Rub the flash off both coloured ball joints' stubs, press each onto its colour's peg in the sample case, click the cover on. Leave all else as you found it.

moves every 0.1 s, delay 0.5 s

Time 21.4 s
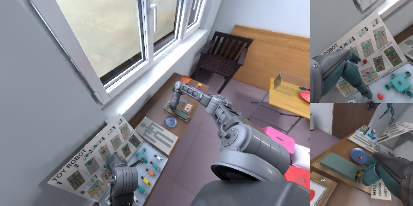C553 R544693377515598489438501422001t515535625i516559625m507544565r490542557e580614329 L454656267500600500581500442096t515512623i521394624m504394625r487393622e462646170

R506500508
R510500513
R510500513t502504499m500500501
R503500503500499500500t501504499
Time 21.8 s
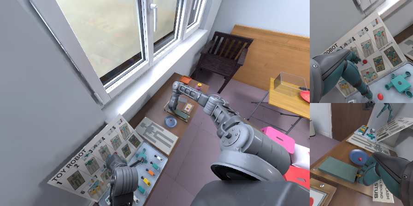C553 R541693372517598488438502422002t514534625i516559626m507544566r490542559e583615327 L454656267500600500581500442096t515512623i521394624m504394625r487393622e462646170

R495500491500497501500
R492501485500495502500
R492501486500495502500
R499500497500497501500t503507498i501494498
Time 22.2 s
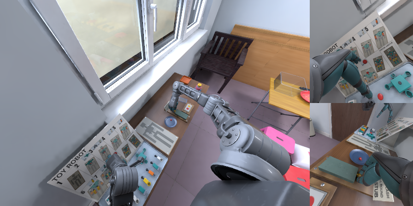C553 R544693376517598488437501422002t515536624i516560626m507544567r490541560e579614329 L454656267500600500581500442096t515512623i521394624m504394625r487393622e462646170

R506500507500499501500t504508498i501494498m500500499
R510500513500499501500t502506499i500495498
R511500513i501493498
R504500503501498501500i501491497r500501499
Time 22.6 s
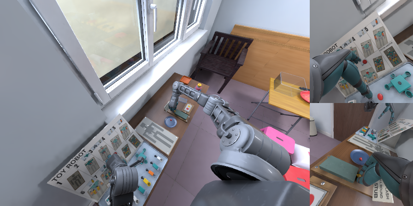C553 R541694372516598489442500418002t514534624i516559626m507544567r490541560e582615327 L454656267500600500581500442096t515512623i521394624m504394625r487393622e462646170

R496500491501497501500i501493498
R492500485t501505499i501495499e513499496
R492501486500498501500t503507498i501495499e511498497
R499501496501499502500t504509497i501494498
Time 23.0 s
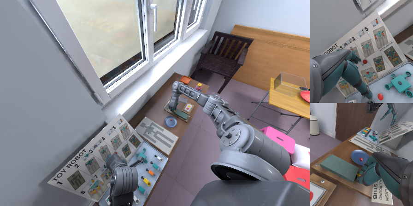C553 R544693376515598489444499417002t516536624i515560626m507544567r490541560e579614329 L454656267500600500581500442096t515512623i521394624m504394625r487393622e462646170

R506501507501501502500t504510497i501493498m500500499
R511500513501501502500i501491497m500500498r500500499
R511500513501501502500i502488496m500500497r500501498
R508500509t501508498
